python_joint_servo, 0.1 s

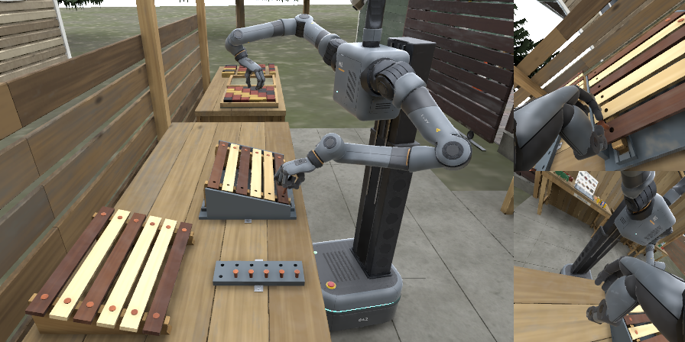R joints 101 98 -103 98 139 -104 -124, 418 -419 291, 0 1 -100, -77 64 1, 43, tips 17 17 124, 26 77 125, 6 76 125, -15 77 121. L joints -27 56 -24 137 -10 -46 60, 422 240 88, 24 -5 -97, -97 4 -25, 2, tips 17 -32 108, 25 -56 109, 6 -44 67, -13 -42 59. Torso joints 708. Base. Camera 692 1239 702, -15 -87 -47, -99 17 -1
right.servo_j([1.755, 1.711, -1.799, 1.702, 2.420, -1.816, -2.161])
right.gripper.move(0.043)
right.move_thumb(0.017, 0.017, 0.124)
right.move_index(0.026, 0.077, 0.125)
right.move_middle(0.006, 0.076, 0.125)
right.move_ring(-0.015, 0.077, 0.121)
left.servo_j([-0.468, 0.971, -0.418, 2.384, -0.168, -0.799, 1.042])
left.gripper.move(0.002)
left.move_thumb(0.017, -0.032, 0.108)
left.move_index(0.025, -0.056, 0.109)
left.move_middle(0.006, -0.044, 0.067)
left.move_ring(-0.013, -0.042, 0.059)
torso.move(0.708)
base.move(0.000, 0.000, 0.000)

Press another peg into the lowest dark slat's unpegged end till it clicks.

right.move_ring(-0.015, 0.076, 0.121)
left.servo_j([-0.468, 0.972, -0.417, 2.384, -0.165, -0.799, 1.042])
left.gripper.move(0.000)
left.move_thumb(0.018, -0.037, 0.106)
left.move_index(0.025, -0.052, 0.107)
left.move_middle(0.006, -0.044, 0.068)
